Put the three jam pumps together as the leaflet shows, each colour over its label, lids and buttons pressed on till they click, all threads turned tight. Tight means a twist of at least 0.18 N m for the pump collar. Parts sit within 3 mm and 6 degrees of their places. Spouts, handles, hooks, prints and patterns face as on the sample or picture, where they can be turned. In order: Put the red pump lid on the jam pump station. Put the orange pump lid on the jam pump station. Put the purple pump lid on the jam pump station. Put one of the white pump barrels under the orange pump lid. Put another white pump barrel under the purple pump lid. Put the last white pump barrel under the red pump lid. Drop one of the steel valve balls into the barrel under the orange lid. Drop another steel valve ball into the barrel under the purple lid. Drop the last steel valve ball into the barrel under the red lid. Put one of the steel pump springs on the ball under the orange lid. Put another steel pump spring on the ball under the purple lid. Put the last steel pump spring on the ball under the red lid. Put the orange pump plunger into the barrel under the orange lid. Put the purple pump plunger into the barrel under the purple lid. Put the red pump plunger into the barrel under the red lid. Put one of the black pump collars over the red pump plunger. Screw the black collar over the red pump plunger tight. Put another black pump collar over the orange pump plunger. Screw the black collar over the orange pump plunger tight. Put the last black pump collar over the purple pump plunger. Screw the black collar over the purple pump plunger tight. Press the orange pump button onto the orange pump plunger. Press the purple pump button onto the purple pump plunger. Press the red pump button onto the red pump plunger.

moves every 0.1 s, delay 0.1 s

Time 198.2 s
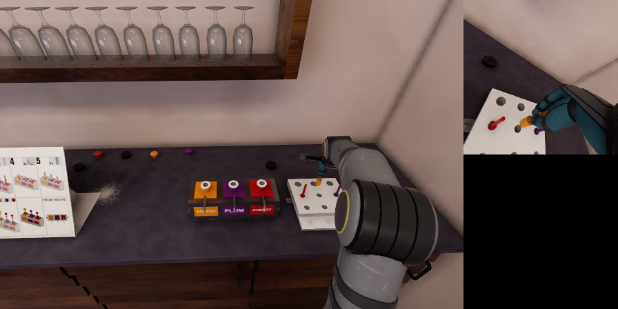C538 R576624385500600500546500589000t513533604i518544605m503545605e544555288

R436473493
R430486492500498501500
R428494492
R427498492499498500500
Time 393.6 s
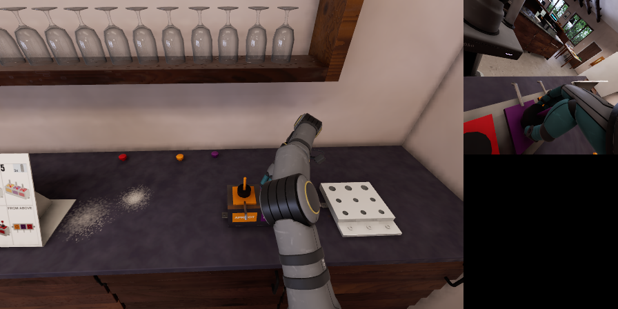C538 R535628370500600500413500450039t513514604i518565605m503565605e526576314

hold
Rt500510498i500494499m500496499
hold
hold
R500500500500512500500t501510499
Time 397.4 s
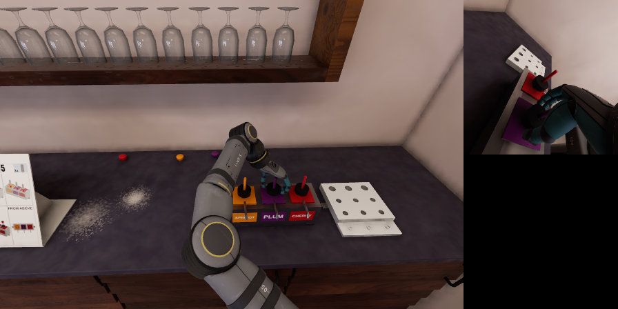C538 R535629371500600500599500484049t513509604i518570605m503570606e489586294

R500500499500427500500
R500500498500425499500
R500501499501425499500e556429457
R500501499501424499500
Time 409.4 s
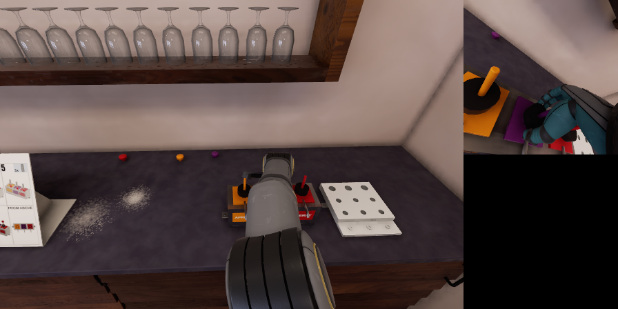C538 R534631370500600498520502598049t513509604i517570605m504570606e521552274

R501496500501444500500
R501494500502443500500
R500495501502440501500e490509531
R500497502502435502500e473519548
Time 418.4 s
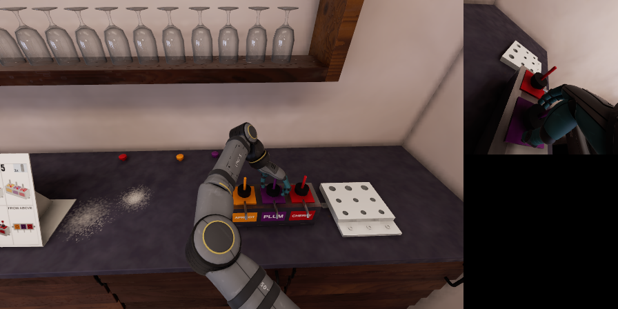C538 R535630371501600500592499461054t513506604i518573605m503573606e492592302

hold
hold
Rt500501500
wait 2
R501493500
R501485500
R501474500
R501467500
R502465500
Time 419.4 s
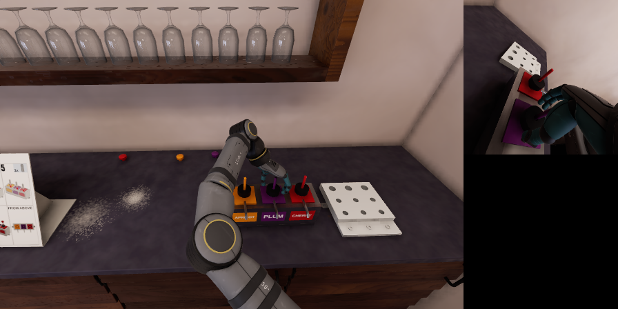C538 R535626371501600500592499461054t513506604i518573605m503573606e493590303

R502466500
R502472500
R501479500
hold
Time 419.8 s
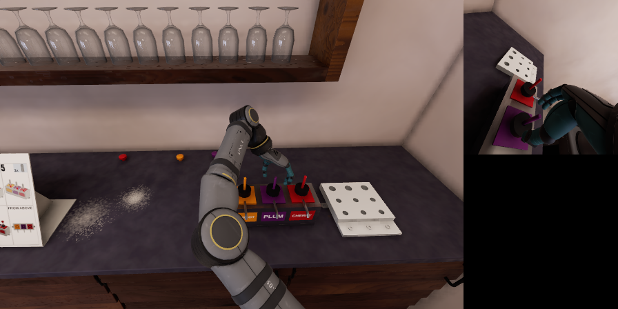C538 R535616371501600500592499461054t513506604i518573605m503573606e496586303

R501494500
hold
hold
hold
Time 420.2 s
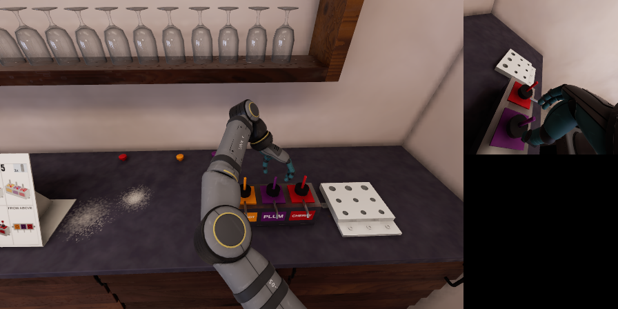C538 R535613371501600500592499461054t513506604i518573605m503573606e496586304

hold
R500497500500499501500
R496492500501496501500
R491482499502491502500
R486471497503486503500
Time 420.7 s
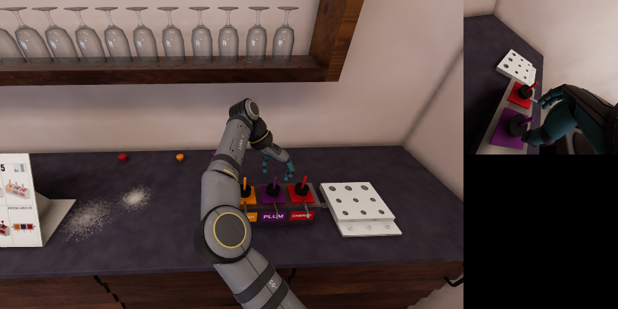C538 R534611371500600501593500465054t513506604i518573605m503573606e496585302

R482460494504480504500
R479450490505474505500
R477442486506468505500
R479436482507464506500
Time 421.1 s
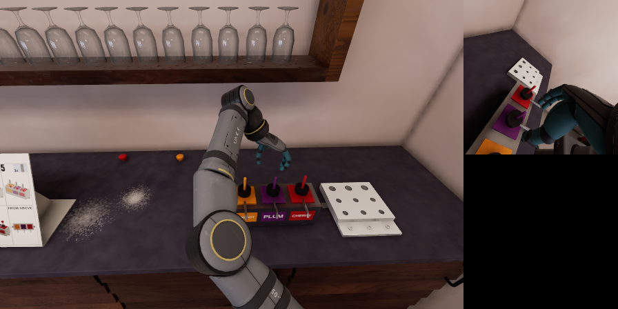C538 R527597369495600505599506489054t513506604i518573605m503573606e495577293

R483433478507460506500
R490434475506456506500
R500438474505453505500
R510447475504451505500e541460450
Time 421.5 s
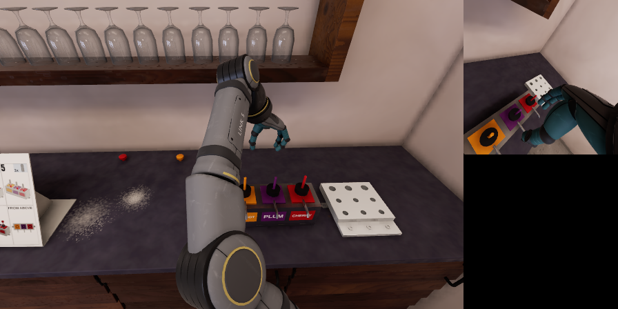C538 R522577361485599508593511535054t513506604i518573605m503573606e499564277

R523460479502450505500e553461457
R539475487501451505500e565465467
R554489502502458506500e573470481
R560499523507468506500e577478497
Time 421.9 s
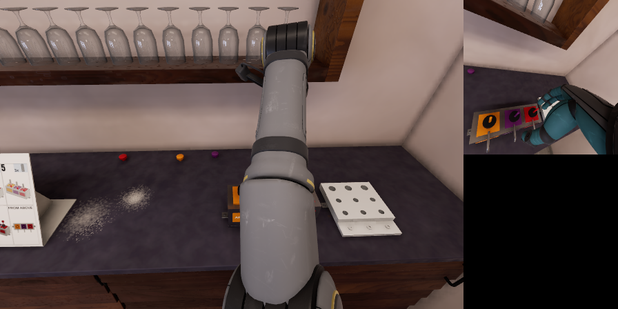C538 R531565356477597501562514577054t513506604i518573605m503573606e517553265

R557510546512479507500e574486512
R548524565514487507500
R536541577513491505500e557503539
R523557583510493502500e545510549
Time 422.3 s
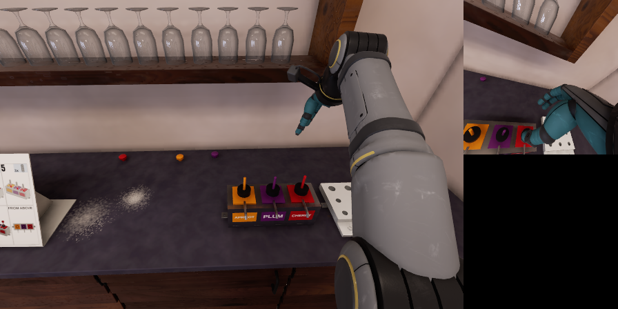C538 R547571372469595508545507589054t513506604i518573605m503573606e539550271

R508573584508492499500e532516556
R493587581505492495500e518521561
R480595573504490491500e506525561
R469598563503489488500e494529558
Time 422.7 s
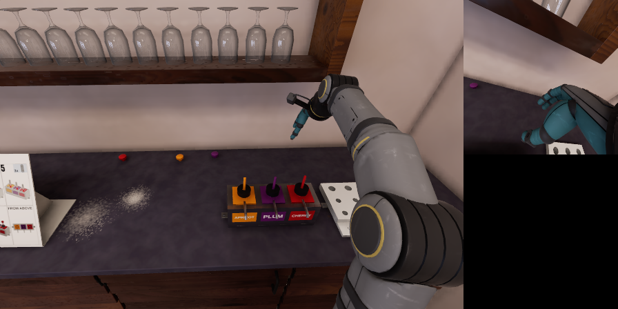C538 R549595397471595510536501593054t513506604i518573605m503573606e548556289

R461597552503487486500e485530553
R456593541502486486500e478531548
R454586531502486485500e473530541
R456576523503486486500e471528534
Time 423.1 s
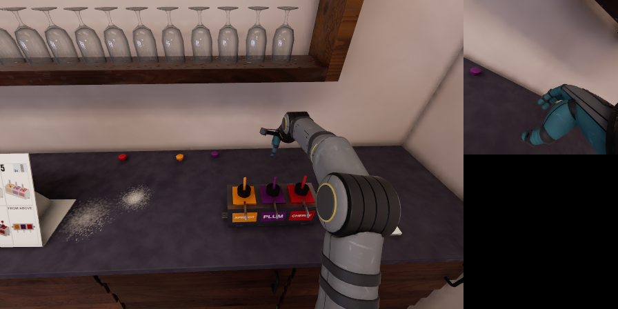C538 R537625412485599508522495597054t513506604i518573605m503573606e543565305

R459565516503486487500
R465553510503487489500
R471542506502489491500
R479530503502492493500
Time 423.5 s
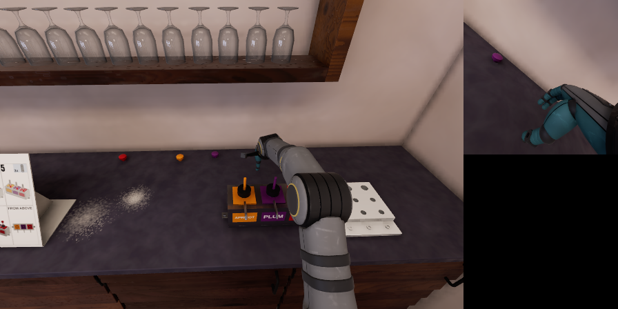C538 R525644416497600509506491599054t513506604i518573605m503573606e535573312

R487518502
hold
R498503500
hold
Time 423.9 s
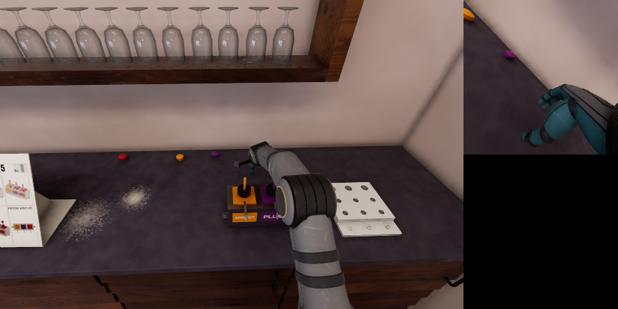C538 R522649417500599510502490599054t513506604i518573605m503573606e533575314

hold
hold
B500501500
B502507500
B504518500
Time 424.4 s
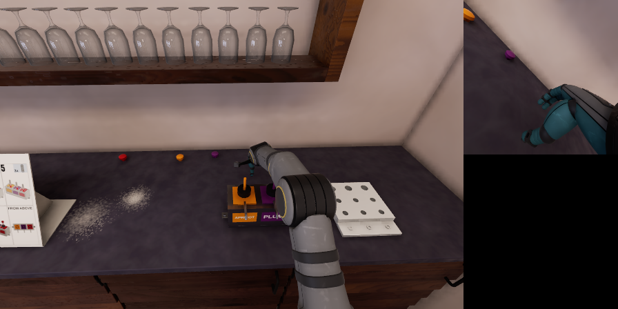C538 R522649417500599510502490599054t513506604i518573605m503573606e532575314

B507530500
B510541500
B512551499
B513558499
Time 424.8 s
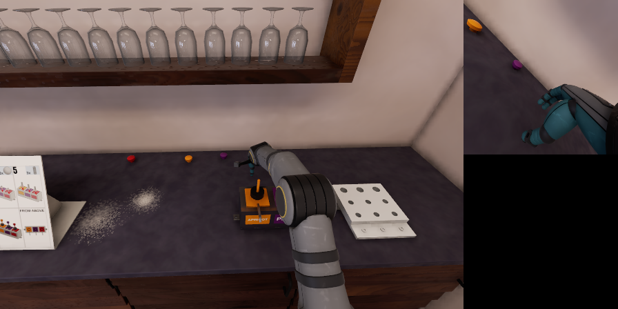C538 R522649417500599510502490599054t513506604i518573605m503573606e532575314

B515563499
B516567500
B516568500
B515567500
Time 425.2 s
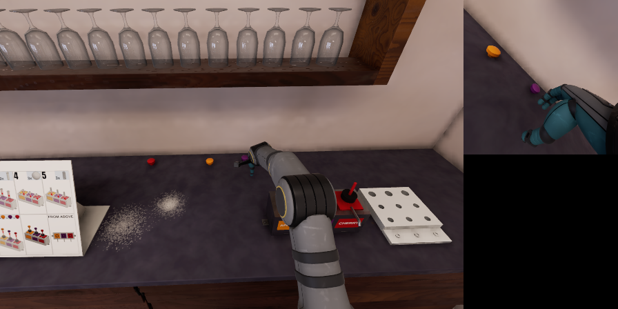C538 R522649417500599510502490599054t513506604i518573605m503573606e533575314

B515564499
B514559499
B513552500
B510543500
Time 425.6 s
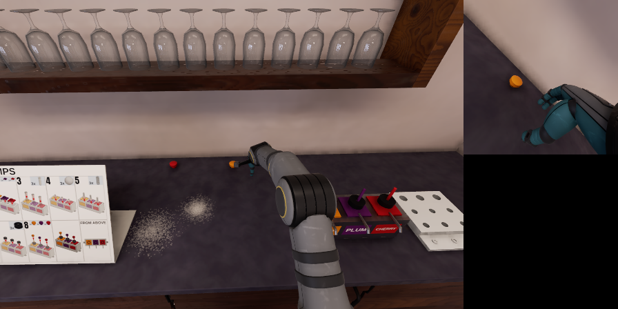C538 R522649417500599510502490599054t513506604i518573605m503573606e533575314

B508533500
B505522500
hold
hold
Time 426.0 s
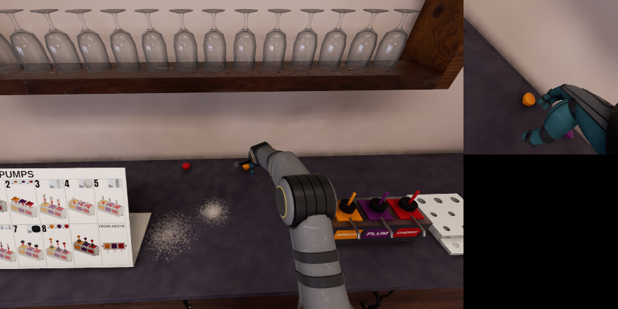C538 R523649417500599510502490599054t513506604i518573605m503573606e534575314

hold
hold
hold
hold
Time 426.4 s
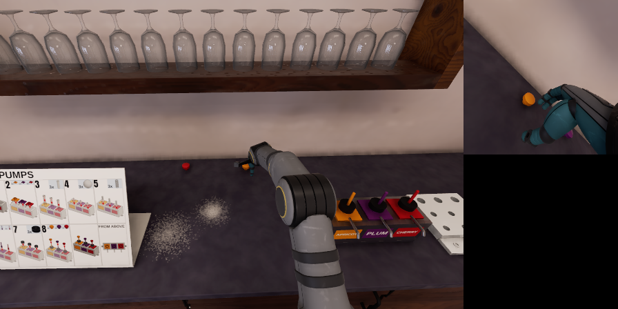C538 R522649417500599510502490599054t513506604i518573605m503573606e533575314

hold
R499499509t500502500i500498500m500498500
R496498520t500504500i500497500
R494498532t500513499i500492500m500496499
R493498538t500503500i500498500m500499499
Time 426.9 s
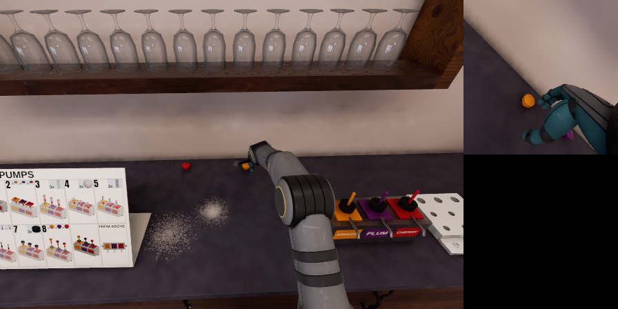C538 R521649420500599510502490599050t513508604i518571605m503571606e533579317

R494498535t500499500m500499500
R495498526
R497498515
R499498507
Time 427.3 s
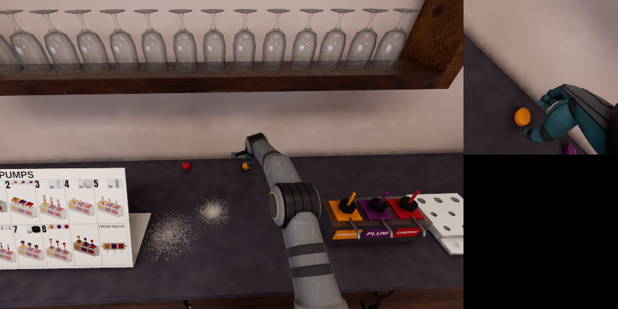C538 R519648430500600510502490599047t513510604i518569605m503570605e532591323

hold
hold
Rt500499500
hold
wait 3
